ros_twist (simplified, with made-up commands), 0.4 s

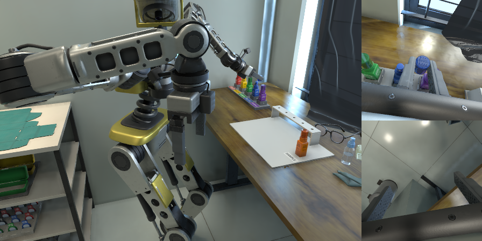R 282 -370 287, 0 0 -100, 0 100 0, 110. L 303 575 153, 68 50 -53, 60 -80 0, 22. Base. Camera 451 -810 569, -36 82 -44, 92 38 -3

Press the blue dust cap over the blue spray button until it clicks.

right_twist: {linear: {x: 0.000, y: 0.000, z: 0.000}, angular: {x: 0.00, y: 0.00, z: 0.00}}
right_gripper: {position: 0.110}
left_twist: {linear: {x: -0.042, y: 0.074, z: -0.008}, angular: {x: 0.00, y: 0.00, z: 0.00}}
left_gripper: {position: 0.000}
cmd_vel: {linear: {x: 0.000, y: 0.000}, angular: {z: 0.000}}
